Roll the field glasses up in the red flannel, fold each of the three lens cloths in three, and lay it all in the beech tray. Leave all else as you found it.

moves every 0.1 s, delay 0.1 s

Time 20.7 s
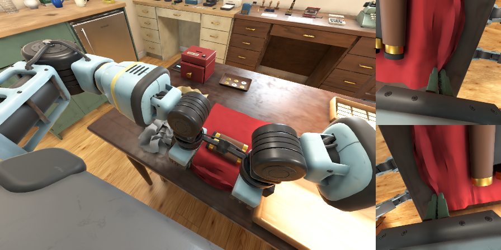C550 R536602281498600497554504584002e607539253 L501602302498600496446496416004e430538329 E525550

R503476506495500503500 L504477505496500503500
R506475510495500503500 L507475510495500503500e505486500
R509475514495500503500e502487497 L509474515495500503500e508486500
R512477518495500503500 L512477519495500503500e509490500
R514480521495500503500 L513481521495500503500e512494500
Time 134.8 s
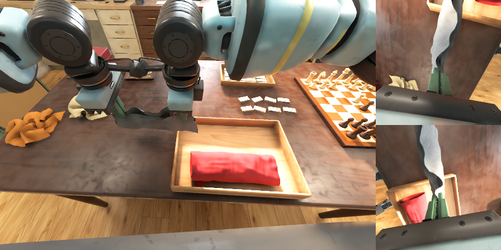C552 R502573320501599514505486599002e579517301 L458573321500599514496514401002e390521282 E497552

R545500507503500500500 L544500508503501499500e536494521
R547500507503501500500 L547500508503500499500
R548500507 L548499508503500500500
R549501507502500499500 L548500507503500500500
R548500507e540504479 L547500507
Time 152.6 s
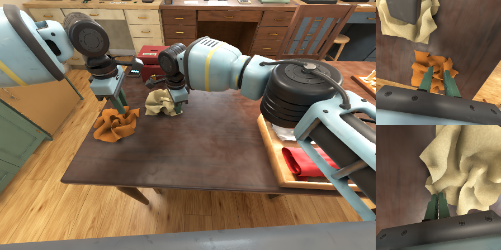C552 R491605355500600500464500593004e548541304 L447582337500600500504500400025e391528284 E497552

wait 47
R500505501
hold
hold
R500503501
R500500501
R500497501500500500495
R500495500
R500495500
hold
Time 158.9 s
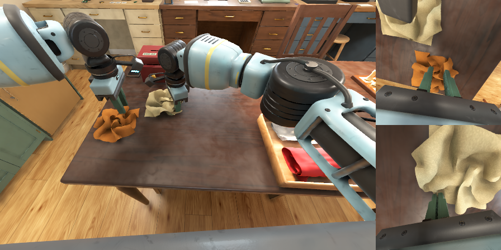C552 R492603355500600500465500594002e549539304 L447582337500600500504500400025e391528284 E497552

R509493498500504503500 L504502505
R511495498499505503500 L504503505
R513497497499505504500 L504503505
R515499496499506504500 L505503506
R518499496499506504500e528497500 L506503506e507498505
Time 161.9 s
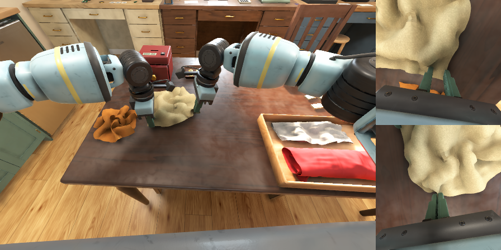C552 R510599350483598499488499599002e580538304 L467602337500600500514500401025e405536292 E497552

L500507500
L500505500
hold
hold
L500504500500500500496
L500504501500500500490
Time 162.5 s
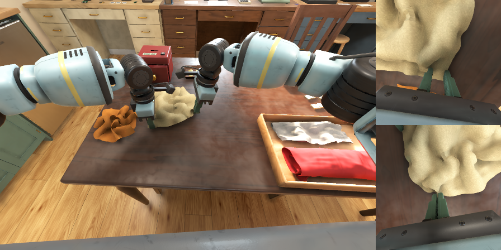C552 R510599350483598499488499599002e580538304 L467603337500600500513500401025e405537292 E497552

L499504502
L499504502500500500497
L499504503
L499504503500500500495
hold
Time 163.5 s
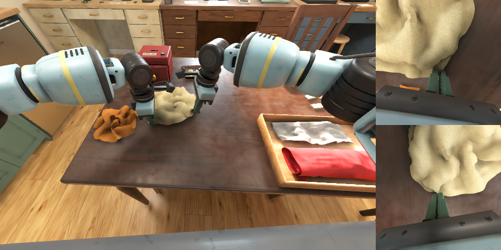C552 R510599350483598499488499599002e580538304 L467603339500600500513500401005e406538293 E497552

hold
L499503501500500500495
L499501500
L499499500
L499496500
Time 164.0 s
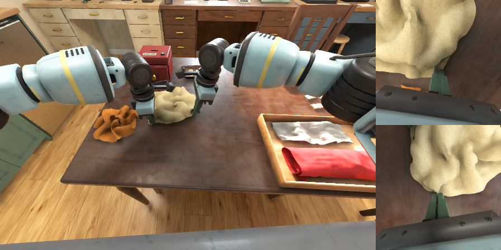C552 R510599350483598499488499599002e580538304 L467603339500600500513500401000e406538293 E497552

L500494500
L500495500
hold
hold
hold
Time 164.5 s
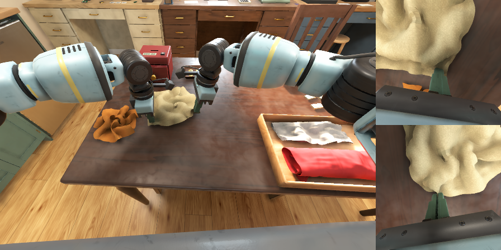C552 R510599350483598499488499599002e580538304 L467601339500600500513500401000e406537292 E497552

L501497500500500500511
L501494500500500500522
L502493500
L501494500500501500505
L501497501
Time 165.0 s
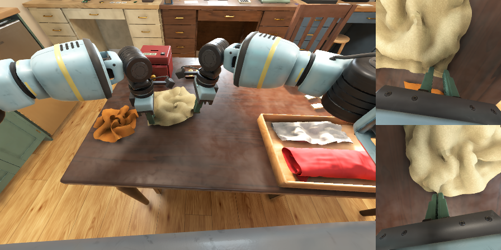C552 R510599350483598499488499599002e580538304 L467599339500600500513500401026e406536293 E497552

L501500501500501500504
L501502500
L501503500
L500505500
L500507500
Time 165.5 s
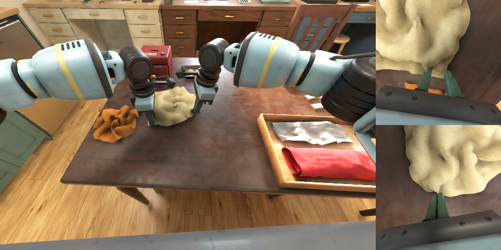C552 R510599350483598499488499599002e580538304 L468600339500600500512500401030e406536293 E497552

L500509500
L500510500
L500509500
L500506500
L500505500
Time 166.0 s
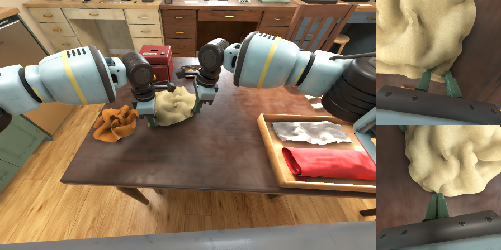C552 R510599350483598499488499599002e580538304 L468603340500600500512500401030e407538293 E497552

hold
hold
L500505500500500500495
hold
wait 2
L499505500500500500496
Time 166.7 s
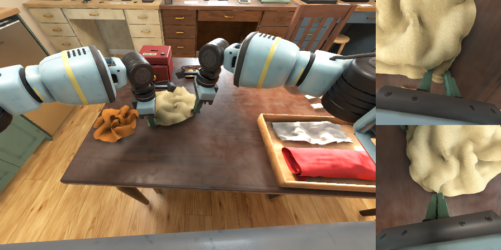C552 R510599350483598499488499599002e580538304 L468603340500600500512500401026e407538293 E497552

hold
hold
hold
L499505500500500501495
hold
hold
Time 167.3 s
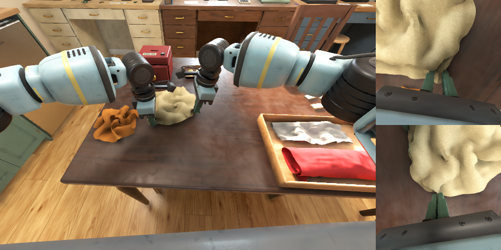C552 R510599350483598499488499599002e580538304 L468603340500600500512500401018e407538293 E497552

hold
L499505500500500500496
hold
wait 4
L499504500499500500493
L499503500499500500493
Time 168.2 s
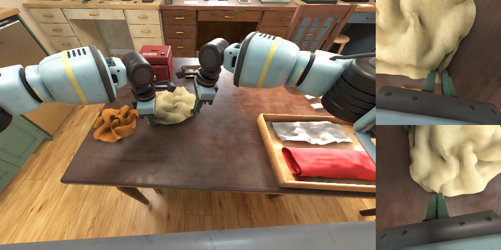C552 R510599350483598499488499599002e580538304 L468603340500600501512501401014e407538293 E497552

L500502500500500500493
L500500499500500500495
L500497500
L500494500
L500495500
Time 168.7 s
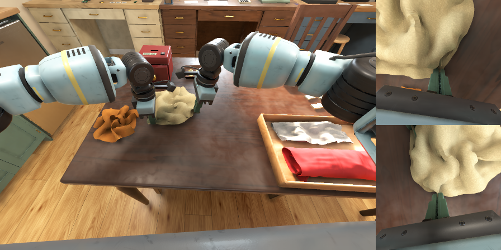C552 R510599350483598499488499599002e580538304 L467603340500600500512500401002e407538293 E497552

hold
hold
R501498500 L500496501501500500500
R501494500501500499500 L500492501
R502490499502501499500 L501487501501500500500
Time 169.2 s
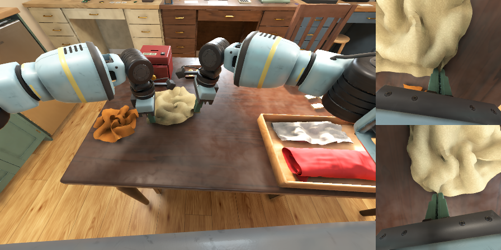C552 R510598350483599500488498599002e580537304 L467600340500600501512501401002e406537293 E497552

R503487499502501499500 L501484501502501500500e499488499
R504485499501501498500 L501481502
R503484499501501498500 L501480503502501501500
R502482500502501498500 L501479503
R503480500502501498500 L501477503502500500500
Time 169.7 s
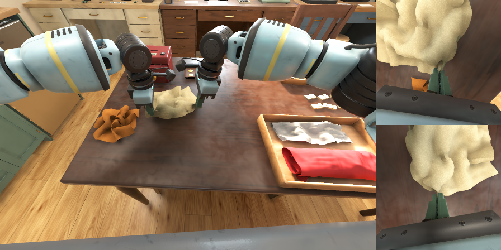C552 R512591350486599503490496599002e581533303 L468591341500600504510504401002e406532293 E497552

R502477499503501498500 L501475503503501500500
R502475499503501498500 L501473503503501500500
R502472500502501498500e501482497 L501471504503501500500
R502472500502501498500e500481497 L501470504503501500500e503483498
R502471500503501498500e499482497 L501470504503501500500e503482498
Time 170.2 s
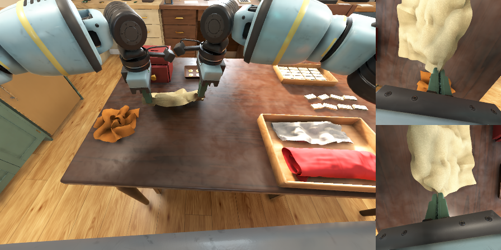C552 R513575350490599508491491599002e582524302 L469575343500600509508509401002e407524292 E497552

R502472499503501498500e499484497 L501471504502501501500
R502473500503501498500e498484497 L501473503502501501500
R502475500502501498500 L501475503503501500500
R501476500502501498500 L501476503503501500500
R501477500503501498500 L501477503503500500500
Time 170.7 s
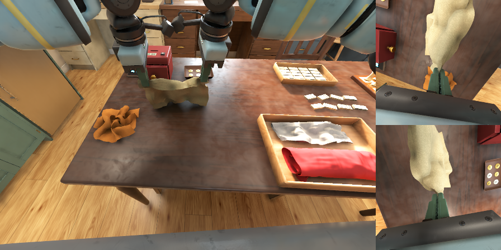C552 R514563350493599513493487599002e581517301 L469562344499599514507514401002e408518291 E497552

R502477500503501498500 L501476503503500500500
R502476499503501498500 L500476502502501500500
R502477499502501498500 L500476502502501500500
R502478500502501499500 L500478502502501501500
R501481500502501499500e497487495 L500481502502501501500e504488497
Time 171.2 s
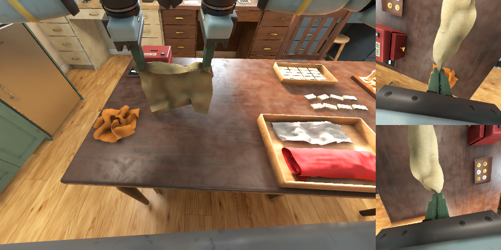C552 R515550349497598518494482598002e580511299 L469549345499598518506518402002e410512290 E497552

R501483500502501499500 L501484502502500500500
R501488500502501499500 L500488502502500500500
R501492500 L500493501
L500497501
hold
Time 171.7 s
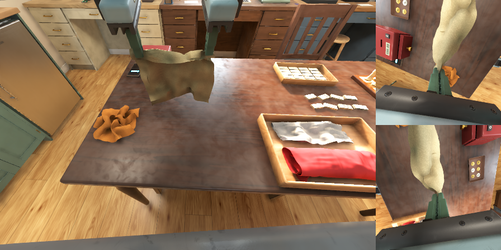C552 R516542349499598520495479598002e579505297 L469542346499598521505521402002e411508288 E497552

hold
hold
hold
hold
hold
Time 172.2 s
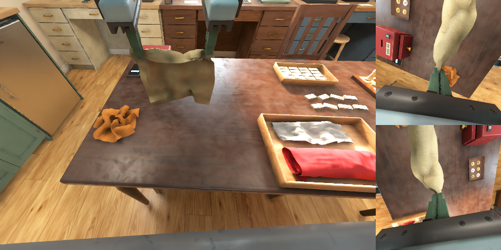C552 R515542349499598520495479598002e579505297 L469542346499598521505521402002e411508288 E497552

hold
R500502502 L500502502501500500500
R500504505501500500500 L499504505
R500507509 L499507508501500500500
R500509511502500500500 L499510511501500500500
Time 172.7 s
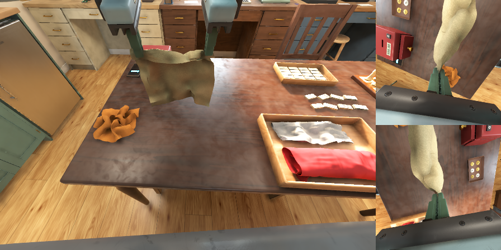C552 R515544351498598521495479598002e578507298 L469543348499598522505522403002e412509289 E497552

R501511512 L498512512502500500500
R501511512502500500500 L498512511
R501511509 L498511509502500500500
R500511506501500500500 L499510506
R500509502 L499509502
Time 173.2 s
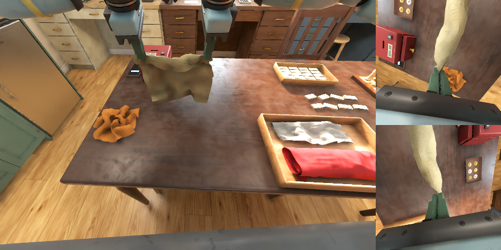C552 R516550356499597523495476597002e578509299 L468549353499597524505524403002e412512290 E497552

R500508498 L500508498
R501507495 L501507495499500500500
R501508493499500500500 L501507494
R500508490498500500500 L501508490498500500500e495500498
R500509486497500500500e506499499 L500509485498500500500e493499497
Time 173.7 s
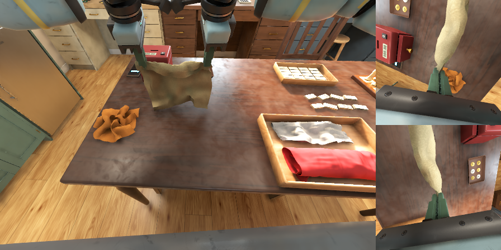C552 R516555354499597523495477597002e580512299 L468554350499597523505523403002e410514290 E497552

R501509481497500500500 L501509481498501500500
R502510478497500500500 L501510478497500500500
R501512478497500500500 L501512478497500500500
R501513480497501499500 L501513480497500500500
R501514480497500499500 L501514481496500500500
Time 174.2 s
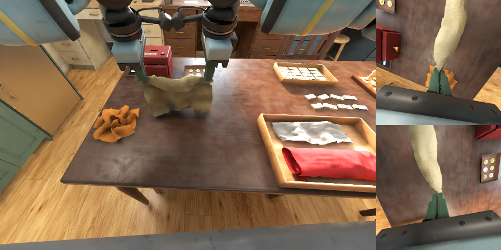C552 R516560344499598518495482598002e584513299 L469559341499598519505519402002e406515289 E497552

R501515480496500500500 L501515481496500500500
R501516481496500500500 L501516480497500500500
R501517480496500500500e506504499 L501516480497500500500e492505498
R501518479496500500500 L501517480496500499500e492504497
R501518479496500500500 L501518479496500499500
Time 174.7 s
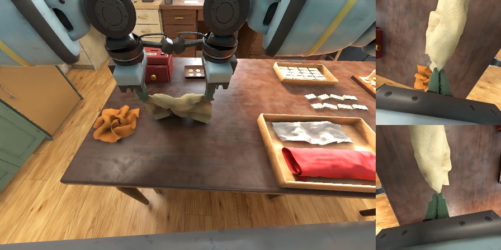C552 R517569333499599512495488599002e588516298 L469568330499599513505513401002e402519288 E497552

R501520478497500500500 L501520477496500500500
R501522476497500500500 L501522476496500500500
R502524474496500500500 L501524475497500500500
R502525473496500499500 L502526473497500500500
R501526473497500500500e503510501 L502526473497500500500
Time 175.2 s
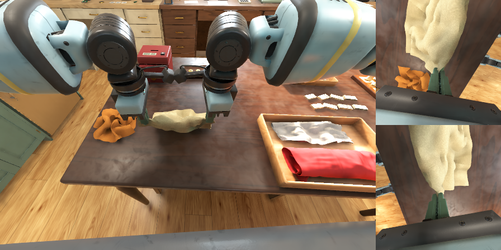C552 R517580320500600506495494600002e592521298 L470580317499600506505506400002e398523287 E497552

R501525475497500500500e504507500 L501525475497500500500
R502523477497500500500e503508501 L501523478497500499500
R501521480e502512501 L501521480
R500517483498500500500e501509501 L501516483498500500500e499505500
R501515484 L501515484
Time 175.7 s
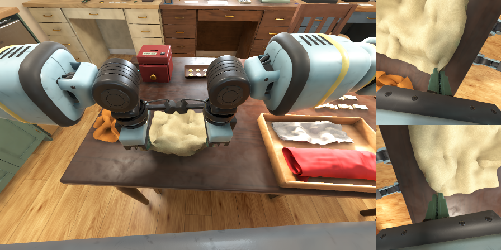C552 R518593308500600502495498600002e593526299 L470592304500600502505502400002e395530287 E497552

R501512488499500500500 L501513487
R501512491 L501512491
R500510496 L500510497
R500510501 L500510501499501500500
R500509503 L500509503
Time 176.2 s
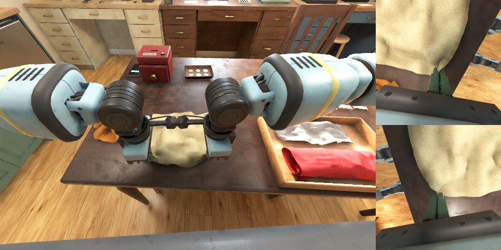C552 R518599303500600500495500600002e593530299 L471599300500600500505500400002e395533287 E497552

R500508504 L500508504500500500500
R500506503 L500506503
R500504502 L500504502
R500502501 L500502501
hold
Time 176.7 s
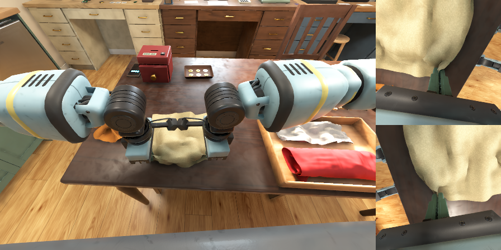C552 R518603304500600500495500600002e593532300 L471602301500600500505500400002e396535288 E497552

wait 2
R500504500 L500503500
R500506500 L500505500
R500506500 L500505500
R500504500500500500510 L500503500500500500511
R500503498 L500502497
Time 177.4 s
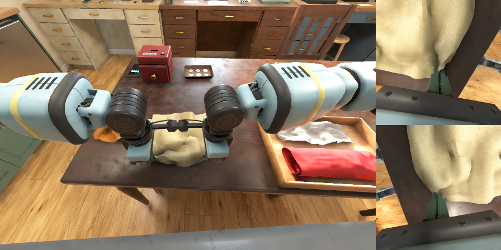C552 R518604305500600500495500600002e593533300 L471604302500600500505500400004e396536288 E497552

R500503495499500500515 L500502494500500500509
R500503494 L500502494
R501503495500500500506 L500502495500500500506
R501503495 L500502495
R501503496500500500506 L499502495499500500507
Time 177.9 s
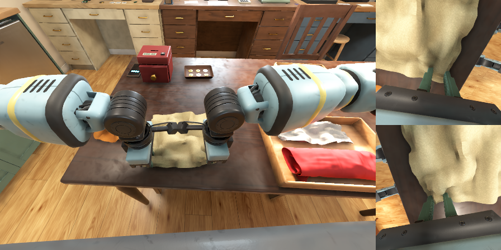C552 R518604303500600500495499600023e593533300 L471604299500600501505501400026e396537288 E497552

R500503496 L499502495
R500503496 L500502495
R500502496
R501501497 L500501497
R501498498 L500498498
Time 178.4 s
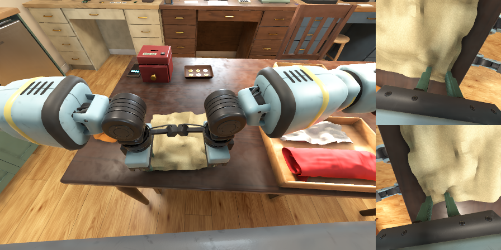C552 R518604301500600500495500600028e593533300 L471604298500600500505500400032e395537287 E497552

R500494499 L500494498e501493500
R500489500 L500489499
R500486500500500500503 L500486501
R499486505e500488499 L501487506
R498488512 L501488512500500500503
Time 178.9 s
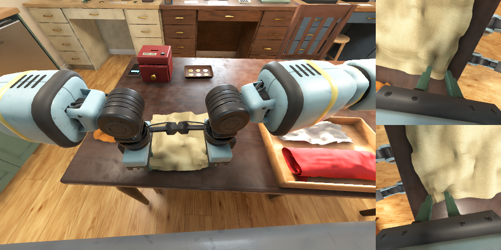C552 R518600301500600500495500600032e594531299 L471600297500600500505500400033e395534287 E497552

R498491517 L502490517
R498493519500500500504 L502493519
R498496518 L502497518
R498499515 L502500516500500500503
R498501513 L502502514
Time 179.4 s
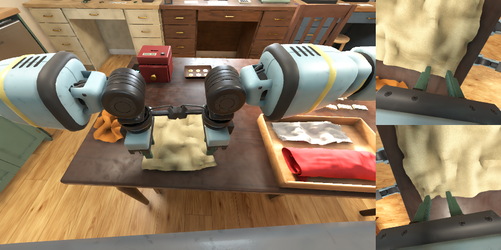C552 R517596309500600500495500600036e593529299 L472595305500600500505500400036e397532288 E497552

R499502512500500500504 L501502512
R499502509 L501501509501500500500
R499501506 L501501507
hold
hold
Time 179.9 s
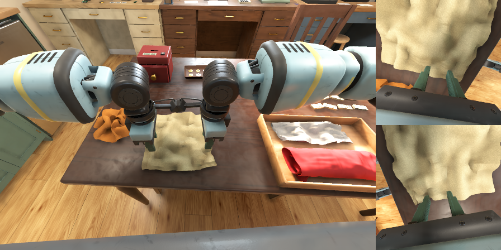C552 R517596314500600500495500600040e591530300 L473596311500600500505500400039e399533289 E497552

hold
R499504499 L500503499
R499508498 L500507499
R498511497 L501511498
R498512498 L501512498e502502501
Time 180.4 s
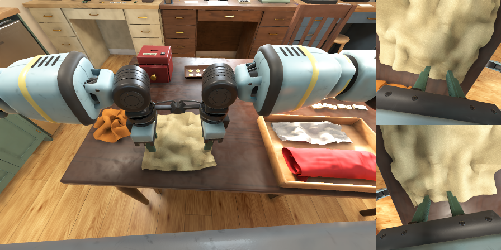C552 R516599314500600500495500600040e591531300 L473598311500600500505500400039e399534289 E497552

R499512499 L500512499
R500510500 L500510500
R500509500 L500509500
R500508500 L500508500
R500506500 L500506500
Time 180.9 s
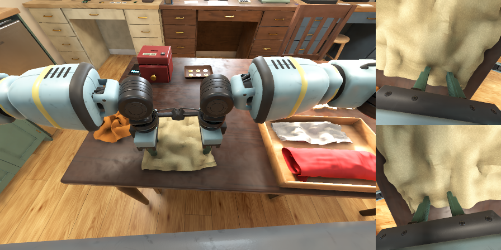C552 R516605314500600500495500600040e590535301 L473604311500600500505500400039e400536290 E497552

R501505500 L500505500
hold
hold
R500506500500500500495 L500505500500500500496
hold
hold
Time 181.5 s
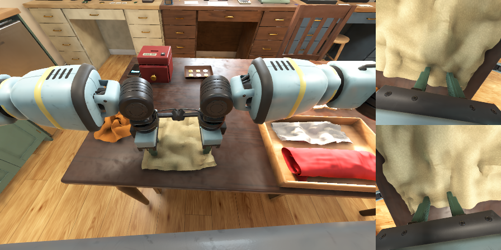C552 R516605314500600500495500600037e590535301 L473604311500600500505500400035e400537290 E497552

hold
R501505500500500500494 L500505500500500500494
hold
hold
hold
R501505501500500500495 L499505500500500500495
